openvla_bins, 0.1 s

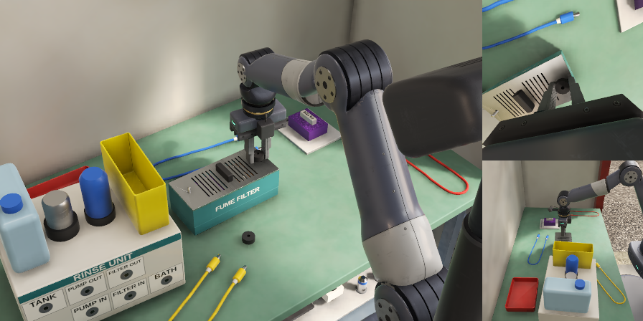R 36 -13 1454, 1 76 65, 90 -29 33, 26. Base. Camera 1037, 0 -76 -65

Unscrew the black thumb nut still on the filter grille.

128 128 128 128 96 100 0 128 128 128
